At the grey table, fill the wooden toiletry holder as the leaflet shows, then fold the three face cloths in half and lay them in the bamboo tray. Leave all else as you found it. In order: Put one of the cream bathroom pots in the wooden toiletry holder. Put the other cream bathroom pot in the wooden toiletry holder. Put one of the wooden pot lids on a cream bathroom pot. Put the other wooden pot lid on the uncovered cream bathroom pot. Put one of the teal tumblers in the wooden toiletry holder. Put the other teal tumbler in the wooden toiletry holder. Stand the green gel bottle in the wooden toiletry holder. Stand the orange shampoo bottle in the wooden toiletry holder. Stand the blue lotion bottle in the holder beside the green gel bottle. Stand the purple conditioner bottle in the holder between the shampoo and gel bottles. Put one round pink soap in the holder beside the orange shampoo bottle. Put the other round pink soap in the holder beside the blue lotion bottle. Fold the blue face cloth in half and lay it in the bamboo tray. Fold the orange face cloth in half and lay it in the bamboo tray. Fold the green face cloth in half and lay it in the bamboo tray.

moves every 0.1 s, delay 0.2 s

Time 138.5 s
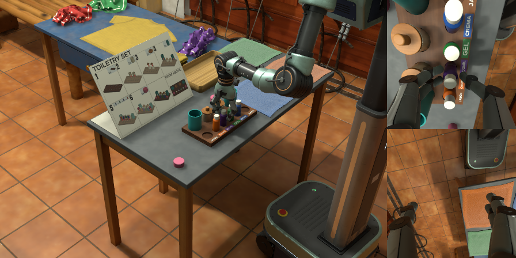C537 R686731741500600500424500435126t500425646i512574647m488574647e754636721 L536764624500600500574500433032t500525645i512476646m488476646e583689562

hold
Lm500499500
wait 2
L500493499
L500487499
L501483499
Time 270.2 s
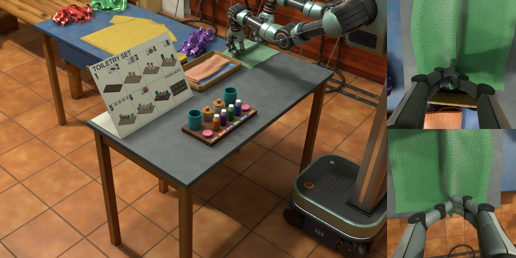C537 R592771805478597491426490567000t500494643i512509645m488511645e670715764 L558771769508597522574510433000t500506642i512499642m488491645e606714695

Rt500513493 Lm500514494
Ri500493497m500487495 Li500505498m500515494
Ri500493497 Lt500486492
Rt500513493
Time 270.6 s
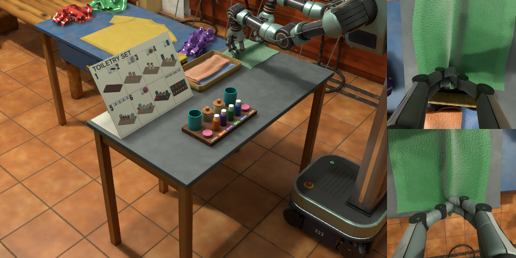C537 R592771805478597491426490567000t500496642i512501642m488511645e670715764 L558771769508597522574510433000t500505643i512500642m488491645e606714696

Lt500485492
Rm500486495
hold
hold
Ri500494497
Rt500514492
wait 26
R501496499e498493502 L501495499e499494501
R501490499e498487502 L501490499e499489501
R501484499e499481502 L501484499e498482501
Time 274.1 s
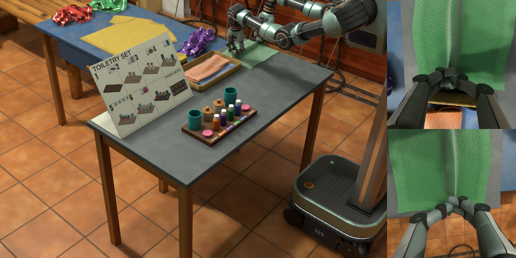C537 R592771805478597491426490567000t500496642i512500642m488511645e670715764 L558771769507597522574510433000t500505643i512500642m488491646e606714695

R502479499e499478502 L502479499e498478501
R502474499e499476502 L501474499e498476501
R502473499e498476502 L501473499e498477501
R501477499e498477502 L501477498e498478501
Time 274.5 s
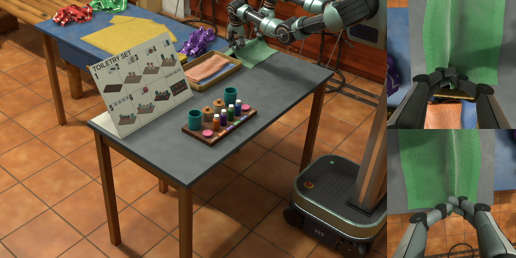C537 R592762805478597491426490567000t500496642i512500642m488511645e670707764 L558762769507597523574510433000t500505643i512500642m488491646e606706696

R500479499e498476502 L501479498e498478501
R501479499e498476502 L501479499e498477501
R501479499e499477502 L501479499e498477501
R502478499e499477502 L501478499e498477501
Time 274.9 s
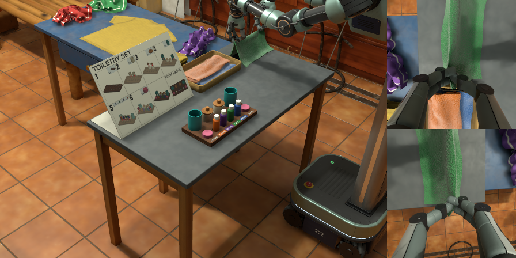C537 R592753805478597491426490567000t500496642i512500642m488511645e670698764 L558753769508597522574510433000t500505643i512500642m488491646e606697695

R502480499e499477502 L502480499e498478501
R501480499e499477502 L501480499e498478501
R501480499e498477502 L501481499e498478501
R501480499e498477502 L501480499e498478501
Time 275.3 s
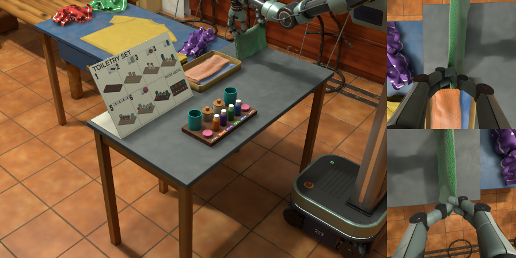C537 R592744805478597491426490567000t500496642i512500642m488511645e670690764 L558744769507597522574510433000t500505643i512500642m488491646e607689696

R501479499e499477502 L501478498e498477501
R502480499e499477502 L501479498e498477501
R502479499e499476502 L501480499e498477501
R501478499e498476502 L502479499e498477501
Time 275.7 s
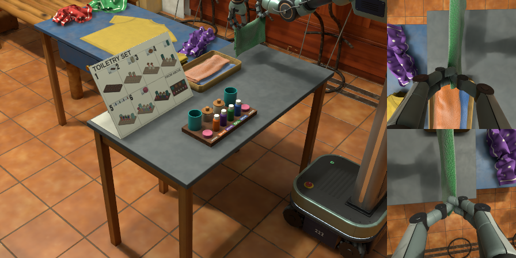C537 R592735805478597491426490567000t500496642i512500642m488511645e670681764 L558735769507597522574510433000t500505643i512500642m488491646e606680695

R501480499e498476502 L502479499e498477501
R502485498e499477502 L501485499e498477501
R502491499e499483502 L501491499e497483501
hold
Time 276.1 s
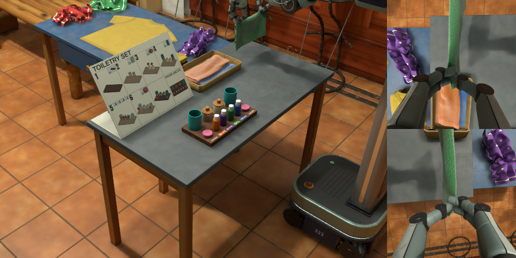C537 R592728805478597491426490567000t500496642i512500642m488511645e670673764 L558728769507597522574510433000t500505643i512500642m488491646e607672695

R501498499
hold
hold
hold
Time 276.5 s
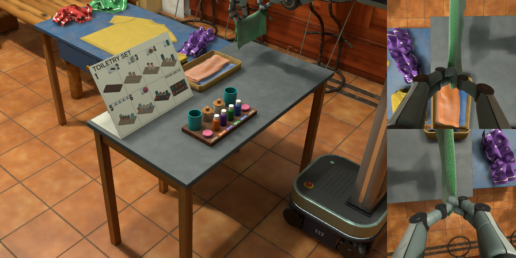C537 R592728805478597491426490567000t500496642i512500642m488511645e670672764 L558728769508597522574510433000t500505643i512500642m488491646e606670695

hold
hold
hold
hold
